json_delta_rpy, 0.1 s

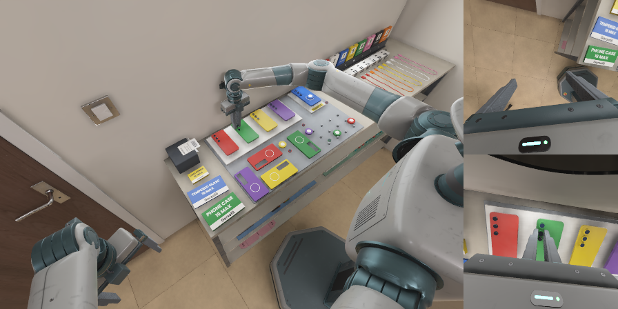R 724 -209 62, 0 0 -100, -34 -94 0, 15. L 541 482 252, 0 0 -100, 0 -100 0, 128. Base. Camera 270 375 866, 38 -43 -82, -81 -59 -6

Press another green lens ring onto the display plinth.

{"right": {"position": {"x": 0.0, "y": -0.5, "z": -4.2}, "grip": 0.05}}
